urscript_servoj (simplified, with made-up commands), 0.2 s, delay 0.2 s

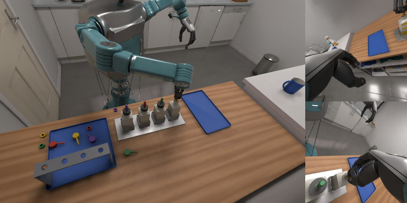R joints 107 29 -105 58 138 -73 -73, 575 -154 201, 0 0 -100, -8 100 0, 30, tips 15 25 125, 24 68 125, 6 70 125. L joints 143 66 -115 140 80 -76 73, 402 238 278, 0 0 -100, -100 1 0, 46, tips 15 -16 124, 23 -77 125, 6 -77 126. Torso joints 310. Base. Camera 719 -676 710, -32 59 -75, 82 57 10
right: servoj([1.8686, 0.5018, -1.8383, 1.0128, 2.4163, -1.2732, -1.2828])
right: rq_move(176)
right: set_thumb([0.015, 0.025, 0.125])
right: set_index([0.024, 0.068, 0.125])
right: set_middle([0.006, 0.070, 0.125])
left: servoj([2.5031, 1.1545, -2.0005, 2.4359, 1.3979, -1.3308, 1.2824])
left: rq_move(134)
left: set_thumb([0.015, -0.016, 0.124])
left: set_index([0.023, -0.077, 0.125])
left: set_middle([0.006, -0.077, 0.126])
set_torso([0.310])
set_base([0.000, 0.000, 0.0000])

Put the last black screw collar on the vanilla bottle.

right: servoj([1.7950, 0.5026, -1.8249, 1.0133, 2.3847, -1.2257, -1.3135])
right: rq_move(216)
right: set_thumb([0.014, 0.038, 0.121])
right: set_index([0.023, 0.063, 0.124])
right: set_middle([0.006, 0.062, 0.123])
left: servoj([2.5038, 1.1555, -2.0004, 2.4367, 1.3979, -1.3313, 1.2823])
left: rq_move(135)
set_base([0.000, 0.000, 0.0001])
